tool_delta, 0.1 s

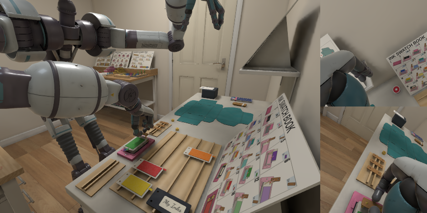R -82 365 608, -1 100 -2, 59 3 80, 3, tips 24 39 134, 27 69 135, 9 56 78. L 168 -84 717, 0 100 0, -84 0 54, 119, tips 22 14 152, 30 -130 154, 6 -130 154. Base. Camera 412, -1 36 93, 100 2 0

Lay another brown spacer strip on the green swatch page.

R499499502500500500497t501506497i501495497m500500500 L500500500 B500500500
